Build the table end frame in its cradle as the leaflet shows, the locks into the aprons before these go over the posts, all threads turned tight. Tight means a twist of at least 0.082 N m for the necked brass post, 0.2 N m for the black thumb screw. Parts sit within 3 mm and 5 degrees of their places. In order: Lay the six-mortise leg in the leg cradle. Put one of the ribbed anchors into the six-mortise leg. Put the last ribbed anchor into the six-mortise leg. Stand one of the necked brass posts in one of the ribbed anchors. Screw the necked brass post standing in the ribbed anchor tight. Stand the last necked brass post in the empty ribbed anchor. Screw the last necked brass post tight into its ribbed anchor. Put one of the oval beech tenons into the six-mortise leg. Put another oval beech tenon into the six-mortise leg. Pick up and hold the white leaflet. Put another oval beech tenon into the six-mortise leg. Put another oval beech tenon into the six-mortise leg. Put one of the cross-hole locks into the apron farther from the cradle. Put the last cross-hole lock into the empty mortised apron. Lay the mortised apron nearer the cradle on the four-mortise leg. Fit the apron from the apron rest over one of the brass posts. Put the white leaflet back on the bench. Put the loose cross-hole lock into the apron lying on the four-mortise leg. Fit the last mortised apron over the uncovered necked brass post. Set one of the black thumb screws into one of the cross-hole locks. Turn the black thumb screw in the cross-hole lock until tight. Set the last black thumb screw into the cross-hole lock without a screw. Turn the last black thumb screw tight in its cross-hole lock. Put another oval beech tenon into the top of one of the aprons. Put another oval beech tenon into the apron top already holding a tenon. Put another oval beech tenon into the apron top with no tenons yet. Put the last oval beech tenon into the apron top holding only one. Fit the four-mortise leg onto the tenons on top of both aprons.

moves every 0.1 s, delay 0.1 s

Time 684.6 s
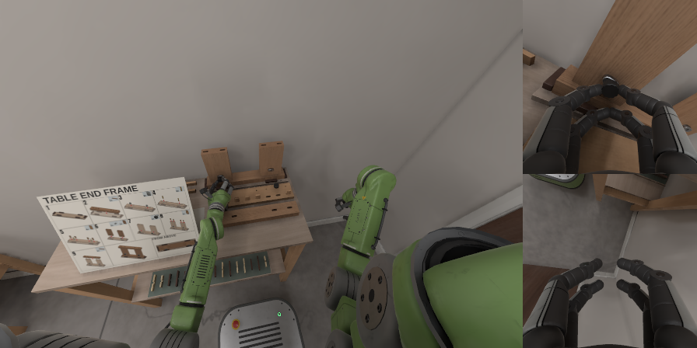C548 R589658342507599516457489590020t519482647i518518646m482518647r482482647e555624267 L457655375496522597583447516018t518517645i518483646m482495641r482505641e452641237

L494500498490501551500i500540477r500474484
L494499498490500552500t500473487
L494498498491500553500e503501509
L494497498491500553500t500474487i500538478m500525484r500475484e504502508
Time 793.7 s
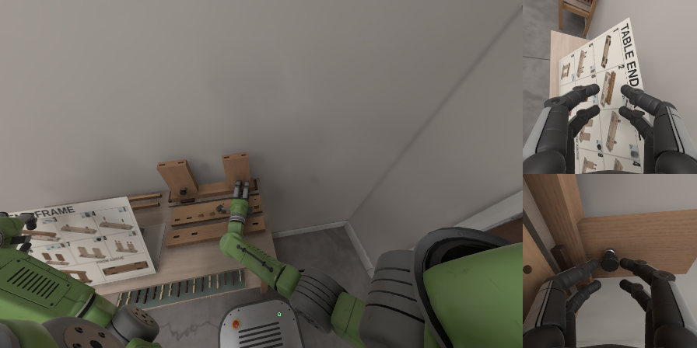C548 R482651368507502600504400501028t518478646i518522646m482523647r482478646e534619264 L352603291438571535497454589029t518523647i518477647m482477647r482522646e434617245

hold
Rt501503501i500497501m500495500r500503501
Rt501504501i500496501m500494500r500504501
Rt500504500i500495500r500504500
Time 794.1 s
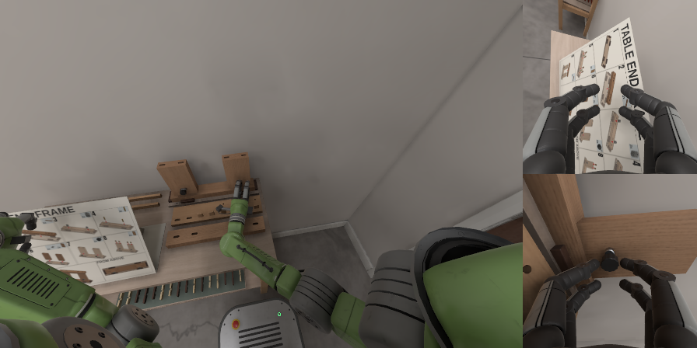C548 R482651369507501600504400501027t518479647i518522647m482521647r482479647e534619264 L351603292438571535497454589029t518523647i518477647m482477647r482522646e434617245

Rt500506500i500494500m500495500r500506500
Rt500508497i500488496m500489496r500511496
Rt500519492i500473487m500474487r500526488
R501500499499500507500t500526486i500463478m500466479r500533480
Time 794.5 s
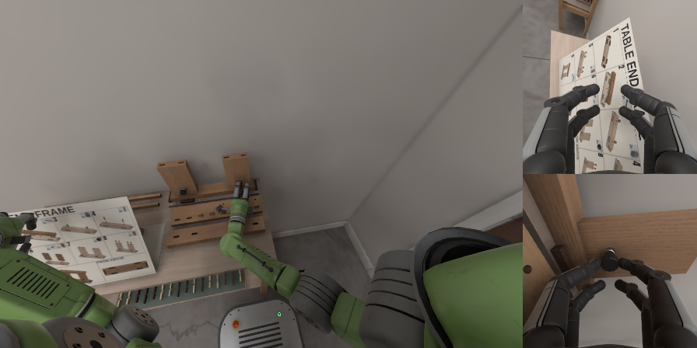C548 R482651368507501600505400501020t519482647i518519647m482512645r482488645e534619264 L352603291438571535497454589029t518523647i518477647m482477647r482522646e434617245

R500503499496499529500t500523488i500467482m500478487r500521487
R499505499492499549500t500522490i500469485m500482491r500518491
R498505499491499558500t500520491i500470486m500484492r500517492
R497504498490500560500r500516492
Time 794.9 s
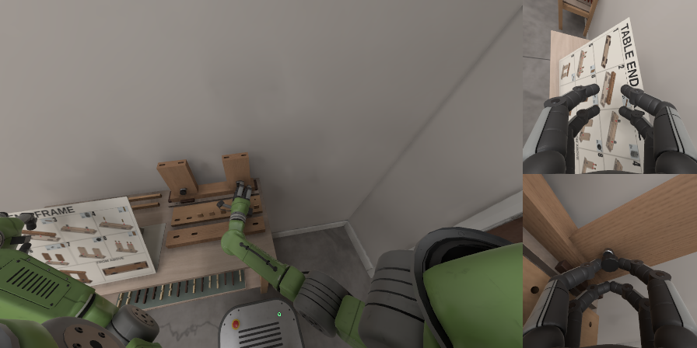C548 R481653368503512599549413509018t518484646i518518646m482505642r482494642e536619263 L352603291438571535497454589029t518523647i518477647m482477647r482522646e434617245

R496503498490500561500t500520492i500471487m500485492
R495502498490500561500t500519492i500473488m500486493r500514493
R495501498490501560500t500518492i500474488m500487493r500513493
R495499498490501560500t501517493i500475489m500488494r500512494
